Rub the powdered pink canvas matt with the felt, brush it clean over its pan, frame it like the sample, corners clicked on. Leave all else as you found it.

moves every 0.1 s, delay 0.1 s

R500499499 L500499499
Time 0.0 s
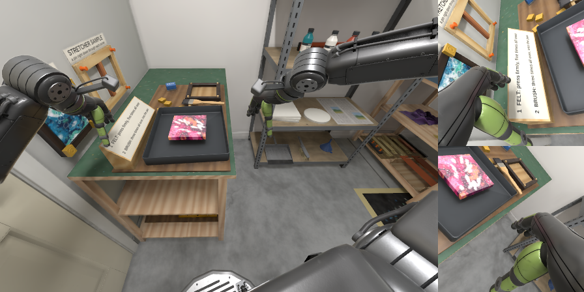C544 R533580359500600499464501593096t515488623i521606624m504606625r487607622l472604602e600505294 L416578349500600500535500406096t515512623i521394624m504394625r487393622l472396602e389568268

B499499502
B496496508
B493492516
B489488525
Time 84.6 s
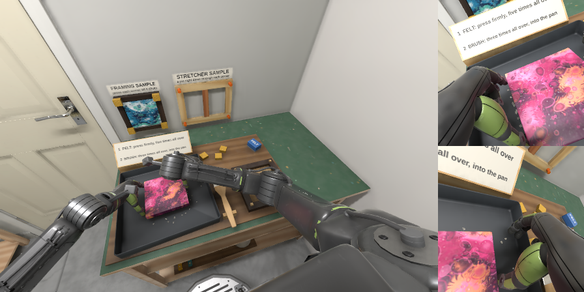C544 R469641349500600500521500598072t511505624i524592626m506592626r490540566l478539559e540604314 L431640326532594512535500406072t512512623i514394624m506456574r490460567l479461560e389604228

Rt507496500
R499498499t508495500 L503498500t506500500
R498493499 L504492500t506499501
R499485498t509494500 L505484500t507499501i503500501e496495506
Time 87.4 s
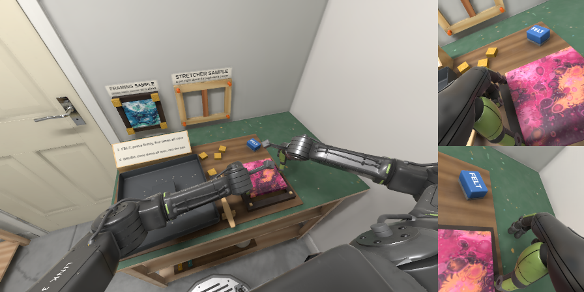C544 R566641365501600500527500596076t516501624i524592626m506592626r490540566l478539559e616573292 L525641345532594509529500404071t508510622i515393623m506456574r490460567l479461560e446595283

Lt510498501i503503501
Rt511492498
Rt510491498 Li503504501
Rt509491498 Li503505502
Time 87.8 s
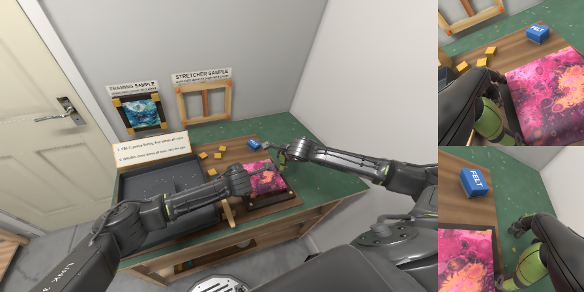C544 R565641366501600500527500596075t515501624i524592626m506592626r490540566l478539559e615573292 L525641345532594510529500404071t509511622i515394623m506456574r490460567l479461560e446595283

Rt507491498 Li503507502
Rt506490498 Li503508503
Rt505491498 Lt509497501i503509503
Rt507491498 Li503509503
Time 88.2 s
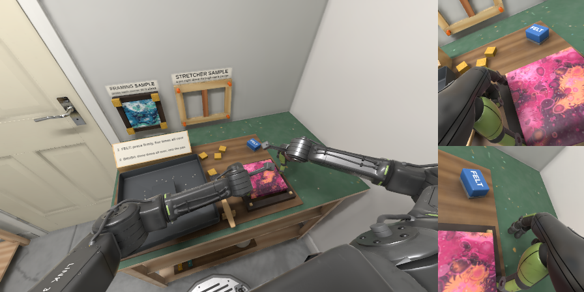C544 R565641365501600500527500596077t511500623i524592626m506592626r490540566l478539559e615574292 L525641345532594510528500404070t509512621i515397624m506456574r490460567l479461560e447595283

Rt504492498 Li503509502
Rt506491498 Lt509496502i503508502
Rt507491498 Lt504496502
Lt508496502
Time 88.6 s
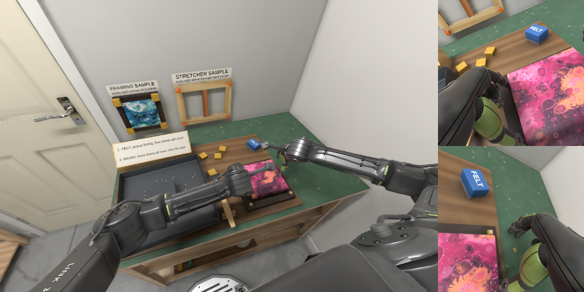C544 R565641365500600500527500596079t508498622i524592626m506592626r490540566l478539559e615574292 L526641345532594510528500404068t509512622i517403626m506456574r490460567l479461560e447595283

Rt509492498 Li501505501
hold
hold
Lt508497501
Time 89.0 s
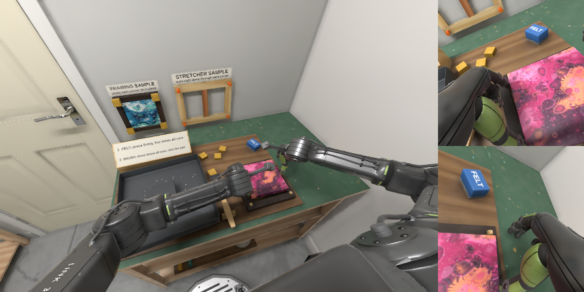C544 R565641366500600500527500596078t508498622i524592626m506592626r490540566l478539559e615574292 L526641345532594510528500404065t509510622i517404626m506456574r490460567l479461560e447595283

Lt509498500i500503501
Lt510499500
Lt510499501
Lt509498501
Li501501500
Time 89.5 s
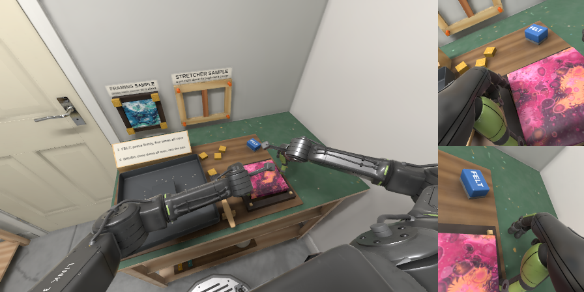C544 R565641366500600500527500596078t508498622i524592626m506592626r490540566l478539559e615574293 L526641345532594510528500404064t510510622i515405627m506456574r490460567l479461560e447595283

Lt509497501i501500500
Li501499499
Li501499500
Li501499500
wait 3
Li500499500
hold
hold
Li501499499
Li501498499
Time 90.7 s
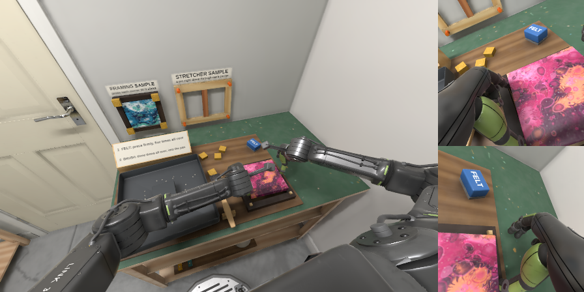C544 R565641366500600500527500596078t508498622i524592626m506592626r490540566l478539559e615574293 L526641345532594509527500404064t509509622i515403626m506456574r490460567l479461560e446595283

Li501497499
hold
R495499498500500500500 L502497498500498499500i501499500
R492500499500496500500 L502498495500494499500
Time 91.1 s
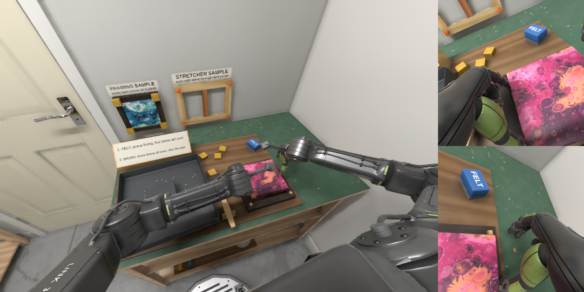C544 R565641366501600500527500596078t508498622i524592626m506592626r490540566l478539559e615574293 L526641345532594509528500404065t509509622i515401625m506456574r490460567l479461560e446595283

R491501500500494501500 L503500494500492499500i501501500
R493503499 L503502496
R495505498 L502504498i501501500
R496506498 L502504499t510499501i500502501
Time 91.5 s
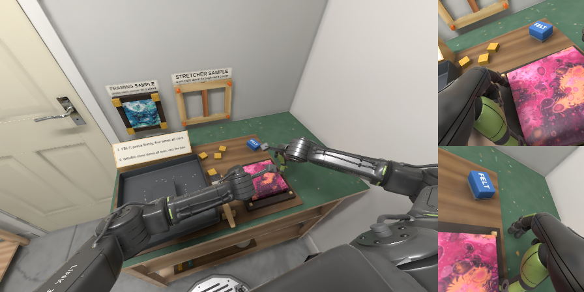C544 R564643367501600500521500598078t508498622i524592626m506592626r490540566l478539559e615575293 L526643343532594511534500406065t509509622i516402625m506456574r490460567l479461560e448597282

R498506498 L501504499
R501504498 L499502498i501503501
R504502499 L497501498
R506500500t505493499 L495500498i500503501
